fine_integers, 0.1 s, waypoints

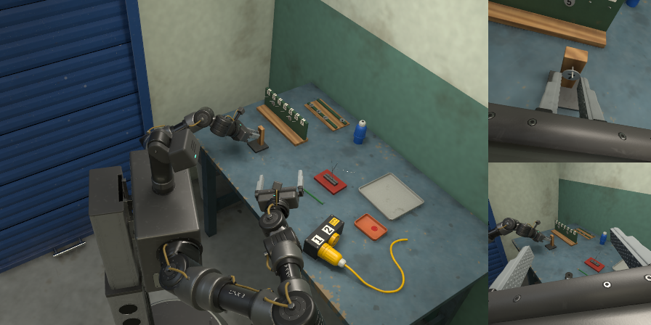R 401 -19 448, 34 94 -7, 90 -30 30, 110. L 474 599 85, 77 29 -57, 35 -94 0, 24. Base. Camera 43 -1031 1531, 17 70 -69, 98 -21 3
40075,-1916,44825,-13962,-13490,-16217,11000,47427,59936,8545,-26082,-4721,-13608,2409,0,0,0

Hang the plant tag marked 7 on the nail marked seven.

40097,-2007,44891,-13959,-13491,-16221,11000,47417,59932,8559,-26060,-4737,-13623,2109,-86,4,2
